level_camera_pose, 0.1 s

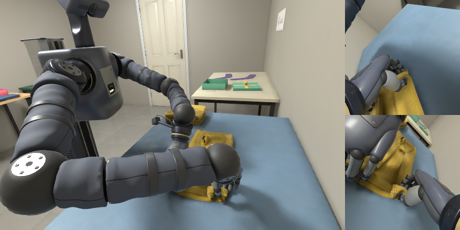R 105 416 386, 1 100 2, 38 -2 92, 14, tips 16 37 121, 20 64 124, 4 68 124, -13 67 121, -28 69 109. L -35 415 440, -1 100 -3, 39 3 92, 14, tips 16 -37 121, 21 -64 123, 4 -68 124, -13 -67 122, -28 -69 109. Base. Camera 432, -3 38 92, 100 8 0
R526604346501600502538498592014t500500500i500500500m500500500r500500500l500500500 L491604360499600497539503592014t500500500i500500500m500500500r500500500l500500500 B500500500

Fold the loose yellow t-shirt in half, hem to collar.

R527605347501600502538498592006t500504499i500496499m500496500r500495500l500496500 L492605361499600498539502592000t500496499i500503500m500504500r500503500l500502500
